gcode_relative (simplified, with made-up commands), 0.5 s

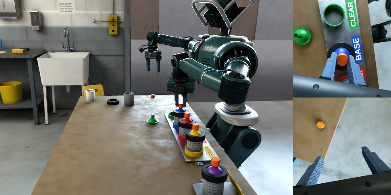R 324 -410 158, -3 4 -100, 59 -80 -5, 82. L 262 180 121, -10 -27 -96, -93 37 0, 23. Base. Camera 507 1292 490, -8 -95 -29, -100 8 1

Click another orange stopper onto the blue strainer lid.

T2 G91 G1 X0.3 Y1.3 Z16.1 A0.0 B0.0 C0.0 S0.2
